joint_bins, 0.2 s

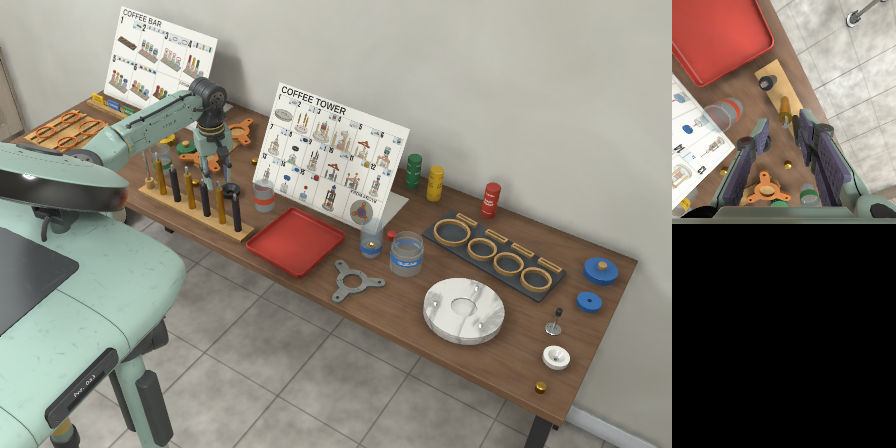R joints -60 106 90 75 -105 -94 -71, 784 220 163, 0 0 -100, -82 57 0, 38. Torso joints 606. Base. Camera -320 -703 1253, 66 35 -66, 47 -88 2

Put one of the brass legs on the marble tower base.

126 122 134 134 133 136 126 81 128 128 128 128
